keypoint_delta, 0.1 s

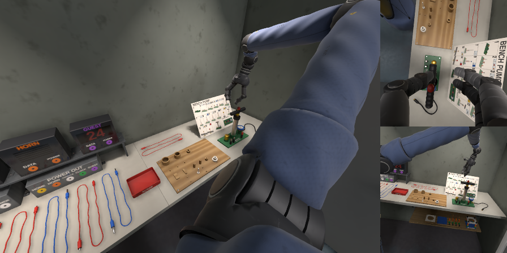R 294 363 886, -25 97 -4, -62 -13 77, 45, tips 0 -35 177, 15 33 178, -15 33 178. Base. Head -57 33. Camera 701, 0 55 83, 100 0 0

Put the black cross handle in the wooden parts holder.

R512485512548502505544514515t500500500i500500500m500500500 B500500500
